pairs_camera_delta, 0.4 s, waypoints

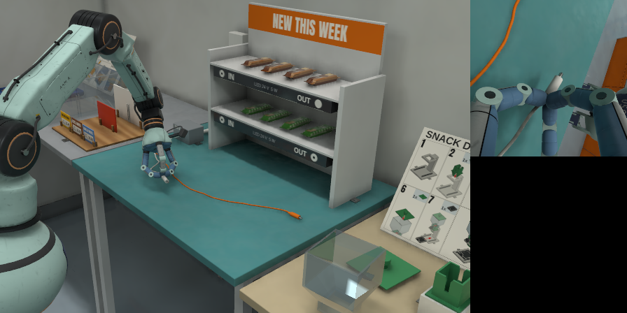R -216 60 1526, 21 94 -27, -70 -5 -72, 1, tips 0 -11 132, 5 2 130, -8 6 133. Base. Camera 726, 1 -91 -41

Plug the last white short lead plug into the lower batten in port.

position x=+19 y=-43 z=+29 rotation rx=-7.6 ry=-20.3 rz=-15.6 grip=-1 thumb thumb_x=+0 thumb_y=+5 thumb_z=-4 index index_x=-4 index_y=-2 index_z=-3 middle middle_x=+7 middle_y=-6 middle_z=-6 | base forward=+0 left=+0 turn_left=+0.0
